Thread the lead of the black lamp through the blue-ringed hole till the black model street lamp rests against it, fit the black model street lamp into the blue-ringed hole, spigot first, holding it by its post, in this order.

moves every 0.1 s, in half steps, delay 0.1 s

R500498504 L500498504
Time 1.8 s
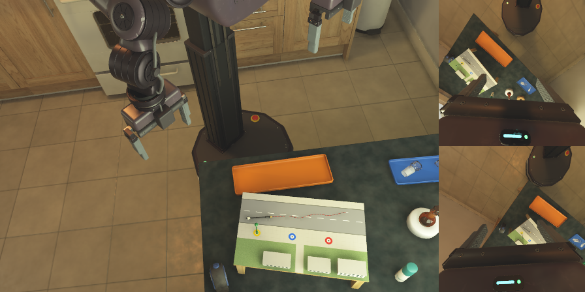C556 R453656360500600500572500569110e408572420 L545636406500600500572500569110e546555493

R500502504 L500502504
R499510503e502512496 L500510504e499514494
R499520503e502524496 L500522504e499526494
R499528503e502534496 L499530503e499536494
R500538504e502540496 L499538503e499542494
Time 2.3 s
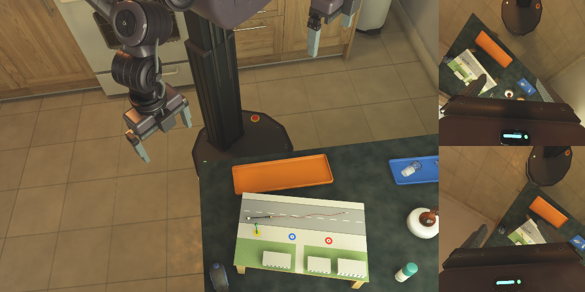C556 R453660360500600500572500569110e408575420 L545640407500600500572500569110e546558493

R500548504e502544495 L500548504e501546493
R499548503e501546493 L500550504e501546493
R501544502e501544493 L500546504e499544494
R502540503e502542495 L500540504e499542494
R500536504e502538496 L499534503e500542496
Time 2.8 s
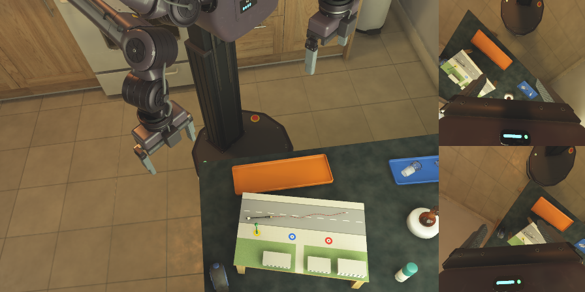C556 R453673359500600500572500569110e408587419 L545653407500600500572500569110e546569492

R500536504e502538496 L499536503e500542496
R499534503e502538496 L502536503e498542497
R499536503e502540496 L502538503e498542497
R499538503e502542496 L499538503e500542496
R500540504e502542495 L499540503e500544496
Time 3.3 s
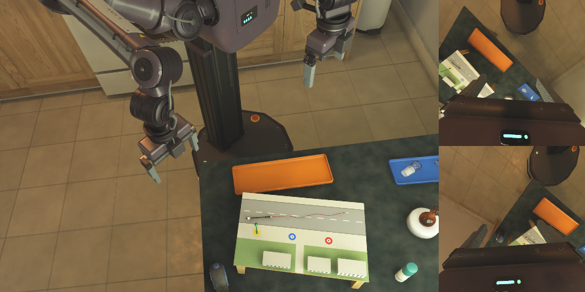C556 R453684360500600500572500569110e408598419 L545664407500600500572500569110e546580492

R500538504e502540496 L499538503e500542496
R500538504e502540496 L500538504e500542496
R499536503e502540496 L500536504e500542496
R501536502e502540496 L500538504e498542497
R501538502e502540496 L499538503e498542497
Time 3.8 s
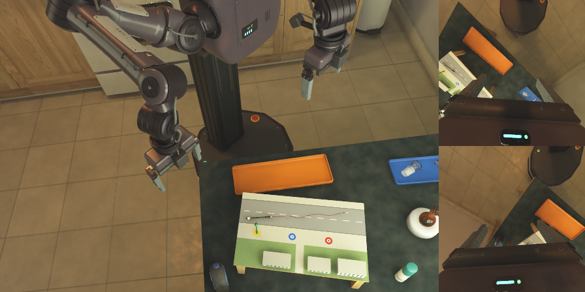C556 R453695360500600500572500569110e408609419 L545675407500600500572500569110e546592492

R499538503e502540496 L499540503e499542494
R499536503e502540496 L499538503e500542496
R500530504e503538498 L500532504e498542497
R500520504e504530500 L502520503e497534499
R500508504e504516500 L500508504e496520498
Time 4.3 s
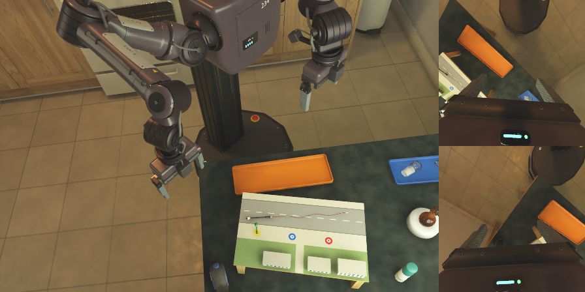C556 R453706360500600500572500569110e408620419 L544685406500600500572500569110e546603492

hold
R499500503
hold
L501502502
R499498503500500500460
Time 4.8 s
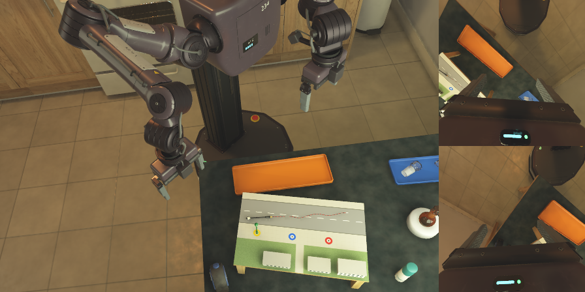C556 R453706360500600500572500569110e409622420 L544686407500600500572500569110e546605493

R507498501499496498460
R517498497498492497460
R529498490496486493460
R542498485494478490460
R552500482494472485460
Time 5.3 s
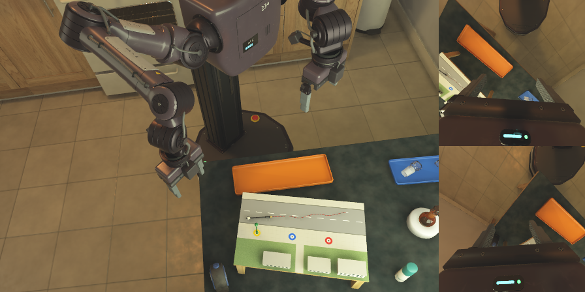C556 R457706357504600499566498575070e409623418 L545686407500600500572500569110e546605493

R559498478493470483460
R562498476493468483473
R563498478493468483500
R563496478493468483500
R562496476493468483500
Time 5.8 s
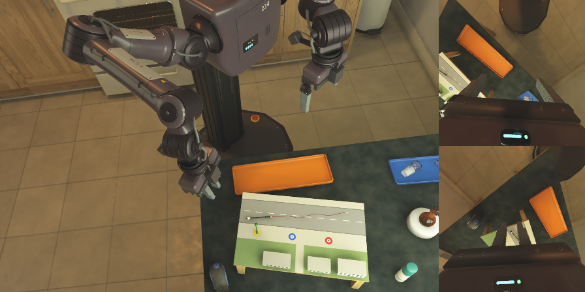C556 R474706351520598496540495592022e410626412 L545686406500600500572500569110e546605493

R561498477493468483500e518508471
R561498477493468483500e521506472
R561498477492468482500e522508469
R562500479492468482500e523512468
R550518483494474485500
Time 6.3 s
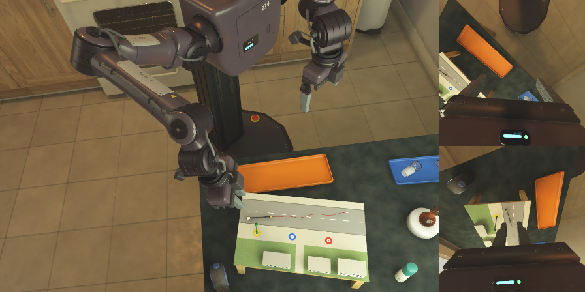C556 R492706343537593499509498600022e415628404 L545686406500600500572500569110e546605493

R533544488495482491500
R516548496497492495500
R504536500
R500522504
hold
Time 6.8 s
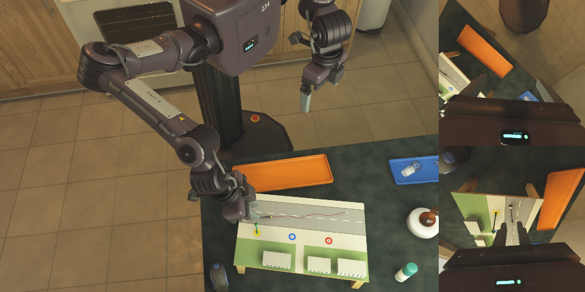C556 R498716340542591501497500600022e418634397 L545686406500600500572500569110e546605493

R499502503
hold
R499498503
hold
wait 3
R498496505
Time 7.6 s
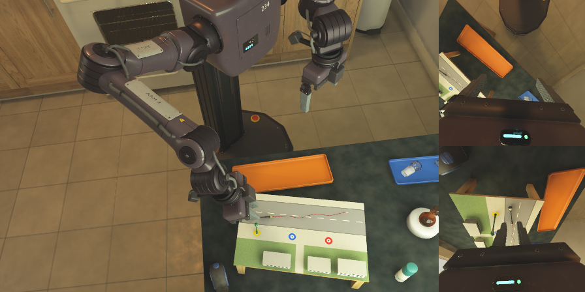C556 R498717340542591501497500600022e418634397 L545686406500600500572500569110e546605493

hold
hold
hold
R500500504
R505504504
R506506503500498500500
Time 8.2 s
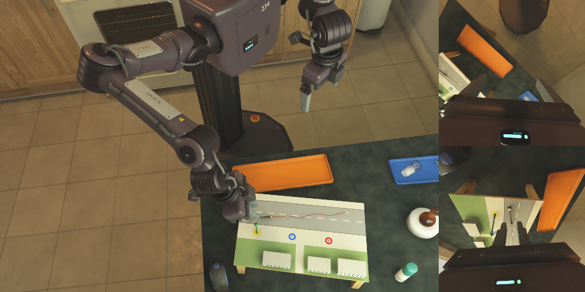C556 R498717341542591501497500600022e418634397 L545686406500600500572500569110e546605493

R506506503
R506506503
R506506503
R506506503
R506506503
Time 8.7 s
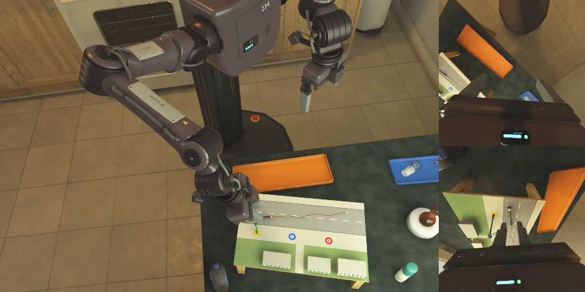C556 R500720341542591502496500600022e419635395 L545686406500600500572500569110e546605493

R506506503
R506508503
R505508504
R503506505
R502508503
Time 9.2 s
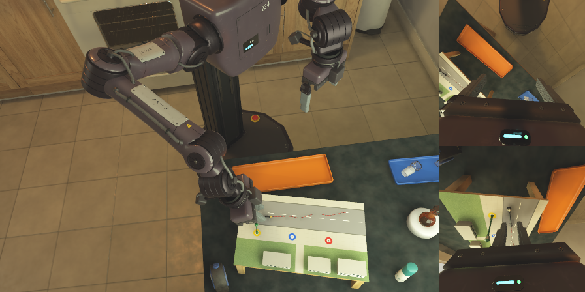C556 R502722341542591502496500600022e420636394 L545686406500600500572500569110e546605493

R499510503
R499508503
R499506503500498500500
R499506503
R499506503
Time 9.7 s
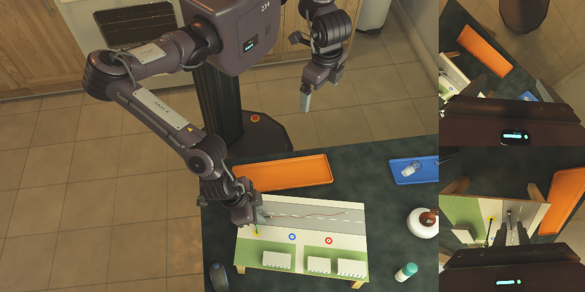C556 R502725341542591502496500600022e421637393 L545686406500600500572500569110e546605493

R500506504
R500504504
R499504503
R499506503
R499498503
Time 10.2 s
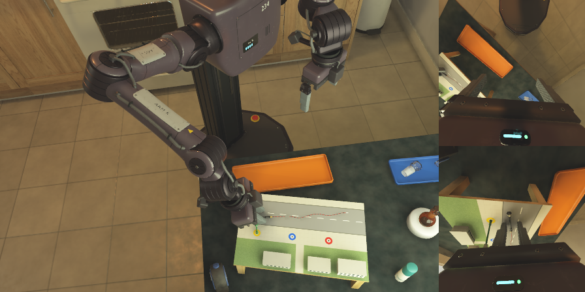C556 R502726341542591502496500600022e421637393 L545686407500600500572500569110e546605493

hold
hold
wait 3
R499498503500500500478
hold
hold
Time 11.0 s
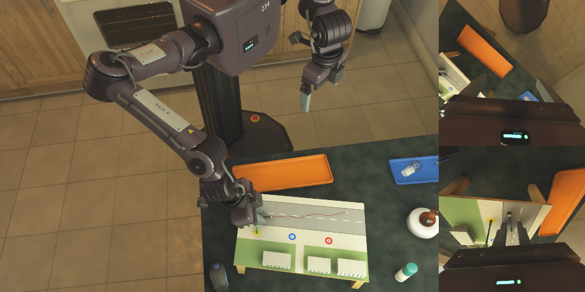C556 R502726341542591502496500600022e421637393 L545686406500600500572500569110e546605493

hold
hold
hold
hold
hold
R500480504
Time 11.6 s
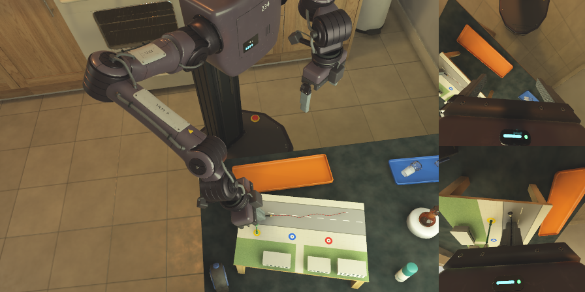C556 R502726341542591502496500600002e421637393 L545686406500600500572500569110e546605493

R500460504498500501500
R501442502497498502500
R502432499493494504500
R504442495485488511500
R508460493480482518500
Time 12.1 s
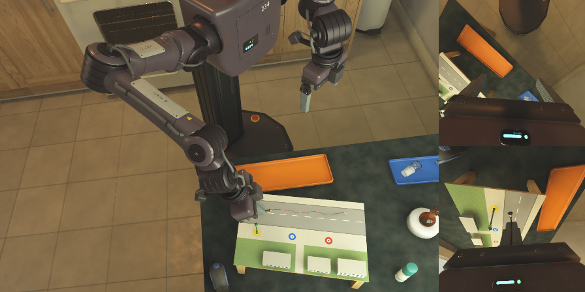C556 R502715341541591500494502600002e421632396 L545686407500600500572500569110e546605493

R508470491479478519500
R508472491477478520500
R508470491476478518500e541470507
R508470491476478518500e531486498
R508470491477478520500e527494494
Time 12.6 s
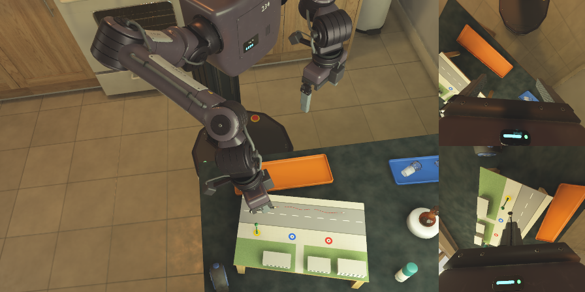C556 R504706337525596487472520594002e432621400 L545686406500600500572500569110e546605493

R509470492477478520500e527496494
R511470491477478520500e524496493 L499500498498496504500
R511470491476478518500e523498492 L497502495495490507495
R512470493476478518500e521500493 L494504490494482510500
R510470494477480520500e520504491 L492506486491478512491
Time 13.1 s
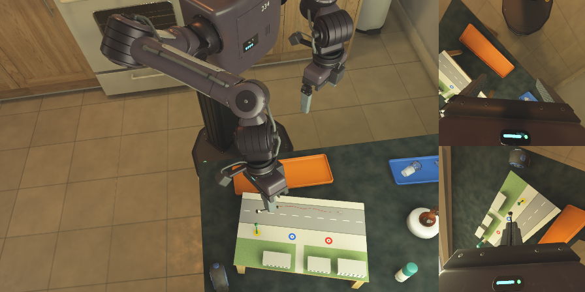C556 R507698334512594469448532579002e438619399 L544686405497600498570503572110e548605493

R510472494477480520500e519504489 L490508483488474516500
R511472496477478520500e520496498 L488508479489470518496
R511472496477478520500e521492504 L490508478488470519500
R511470496476478518500e518496499 L490508478487470517496
R511470496476478518500e517494502 L490506478487470517500
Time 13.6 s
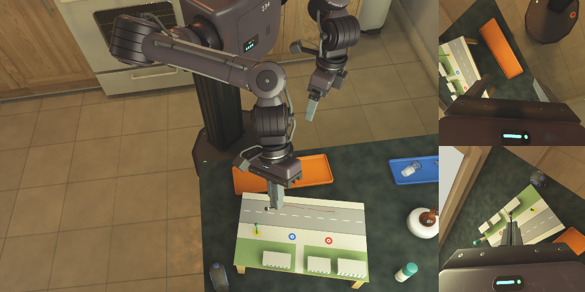C556 R510690332503587450427535558002e442618398 L542689399484598486547520586097e560609492

R511472496477478520500e521486509 L489506476488470519496
R512472498477478520500e518490508 L490508478488470519500
R514470497478478517500e510500497 L492506477488470519496
R512472498478478517500e508500498 L492506477488470519500
R510474497476480518500e509498500 L492506477487470517496
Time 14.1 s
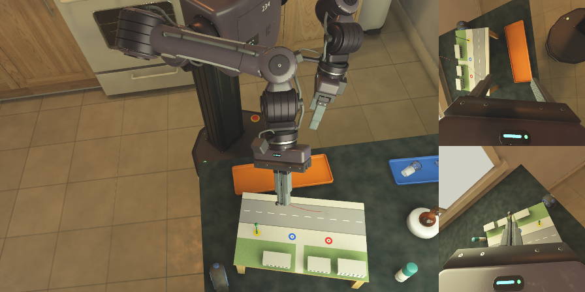C556 R514682330500574433410530533002e445617399 L539691392474592469516535592085e572614492

R511474499476480518500e510498501 L493508479487470517500
R513474499477478520500e505500497 L492506477488470519496
R513472499477478520500e503500498 L492506477488472519500
R511474499476478518500e498504497 L494506478488470519496
R512476500478478517500e495506496 L494506478488470519500
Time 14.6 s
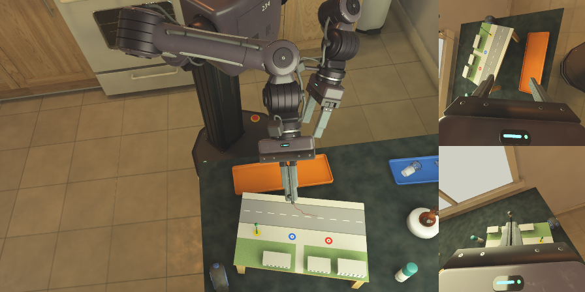C556 R517675328504558418402517507002e446616400 L537694385471582451482546587077e580620492

R510478501479480516500e496508493 L494506478487470517496
R507476501483484514500e495506496 L494506478488470516500
R505474502487490510500 L494504478488470519495
R504474502492492507500 L494506478488470519500
R504476502496496505500 L497506479488470519496
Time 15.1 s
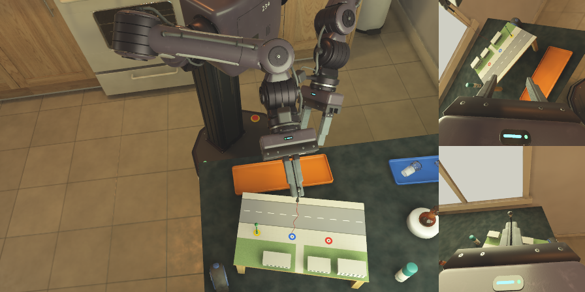C556 R520669328511543411401502489002e443617400 L535696378474570434450549571064e585626490

R502484503 L495504480487470517500
R500494504 L495506480487470517496
L495508480489470518500
L497506479489470518496
L497504479487470517500
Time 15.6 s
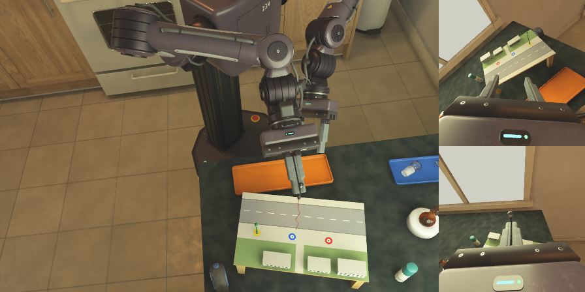C556 R520666328511542410401500487002e442616401 L534698371485559420424544547056e586632485

L497506479487470517496
L498506480487470517500
L498506480488470519496
L498506480488470519500e478522464
L499506482488470516496
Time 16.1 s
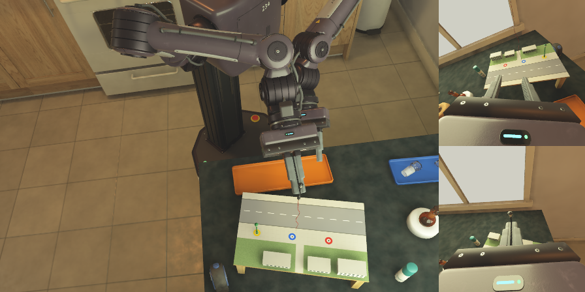C556 R520666328511542410401500488002e443616401 L533700364500547412407533517044e583638476

L497506483488470516500
L497506483488470519496
L499506482488470519500
L499506482487470517496
L497508483488470516500
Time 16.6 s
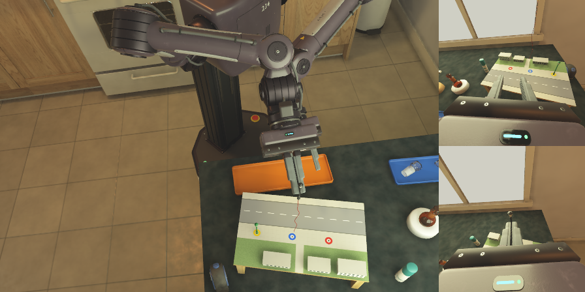C556 R520666328511542410401500488002e443616401 L533702358519539410402516486036e575646467

L497512483488470516500
L499530489492476514500
L499548494493484508500e479554480
L502544499496492505500e495548487
L501532502498498501497e498526497
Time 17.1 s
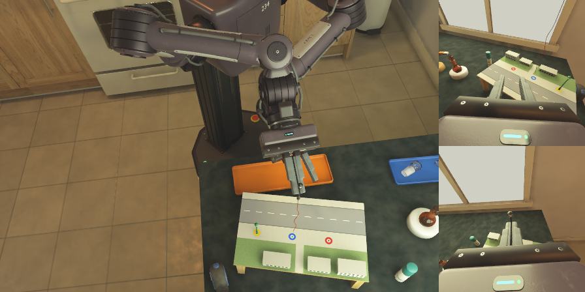C556 R520666328511542410401500488002e443616401 L532710353536534413407501462032e567660458

L502516503500500500497e499510498
L498504505500500500497
L500498504500500500497
L499498503
hold
